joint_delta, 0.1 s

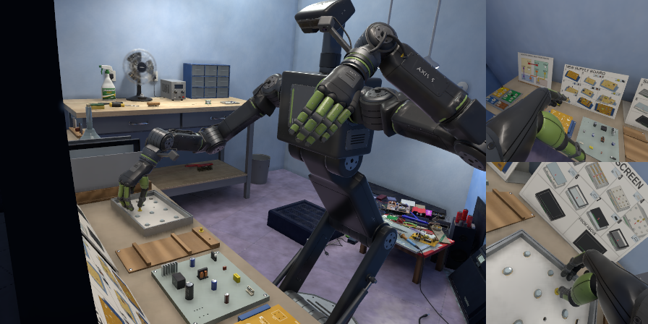R joints 36 34 -34 89 34 -67 18, 575 -232 37, 1 0 -100, 99 17 0, 17, tips 14 31 124, 23 63 126, 6 63 126, -10 41 67, -21 39 60. L joints 65 77 -25 126 72 -93 91, 436 330 388, 36 -42 -83, -76 -65 1, 96, tips 15 12 123, 21 -106 124, 4 -106 125, -13 -107 122, -28 -104 102. Torso joints 410. Base. Camera 919 828 513, -55 -78 -29, -82 56 5

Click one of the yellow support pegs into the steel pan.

R494502493493499512501499t501500500i500500500m500500500r500500500l500500500 L502496499499498497500500 B500500500
